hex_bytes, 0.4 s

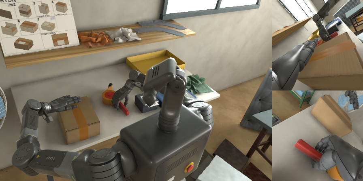R 3 974 1120, 0 100 0, -81 0 -58, 39, tips 15 20 125, 21 74 125, 4 74 125, -12 74 121, -27 76 109. L -286 892 929, 28 91 32, -60 42 -68, 30, tips 56 -104 74, 27 -143 97, 4 -153 102, -17 -142 101, -40 -123 85. Base. Camera 1805, 6 60 80, 99 -10 0

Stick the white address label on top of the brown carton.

7FC7FC685800800800985800800800800800800800800800800800800800800800800800800800800800B12800800800800800800800800800800800800800800800800800800
